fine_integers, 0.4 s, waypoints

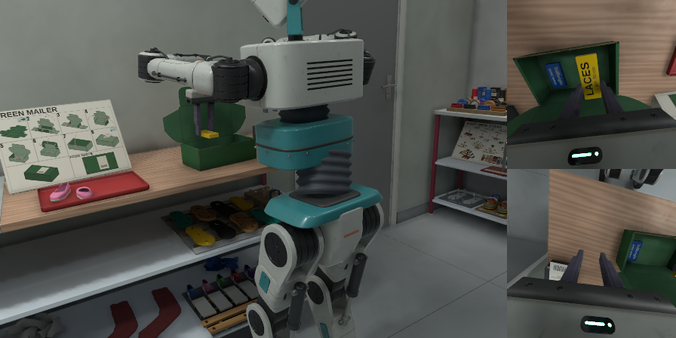R 516 -236 1031, 4 0 -100, 1 100 0, 40. L 542 71 980, 14 1 -99, 0 100 1, 41. Base. Camera -816 770 1253, 80 -54 -28, -57 -82 -6
51630,-23646,103139,231,30968,26,4000,54228,7066,98026,-48,30023,122,4144,0,0,0

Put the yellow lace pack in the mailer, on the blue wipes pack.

51645,-23657,103183,221,30942,12,4000,55243,-2747,97166,-944,29965,-83,3894,2,-2,-3
